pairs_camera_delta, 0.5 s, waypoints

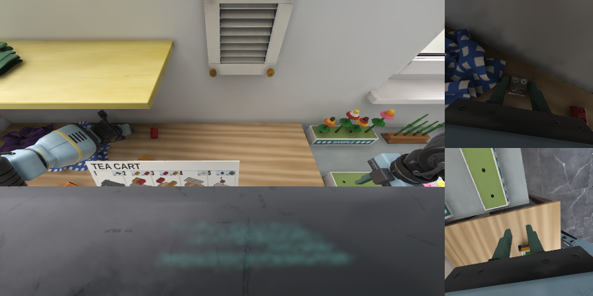R 438 124 457, -1 55 84, 1 84 -55, 30. L -503 -97 782, -17 -19 97, 97 -20 13, 43. Base. Head 0 57. Camera 623, 0 -55 -84

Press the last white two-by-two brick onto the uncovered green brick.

L: position x=+0 y=-1 z=-1 grip=-31 | base forward=+0 left=+0 turn_left=+0.0 | head pan=+0.1 tilt=-0.1
